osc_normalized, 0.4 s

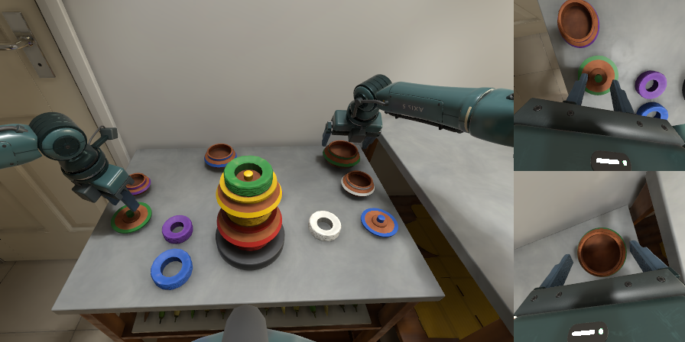R 693 -276 70, 42 -5 -91, -13 -99 0, 104. L 495 281 63, 19 -8 -98, -38 -92 0, 42. Base. Camera 113 -3 490, 74 -3 -67, -4 -100 0

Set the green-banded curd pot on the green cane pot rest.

[-0.001, -0.003, -0.070, 0.000, 0.001, -0.013, -0.89, 0.000, 0.000, 0.000, 0.000, 0.000, 0.000, 0.23, 0.000, 0.000, 0.000]
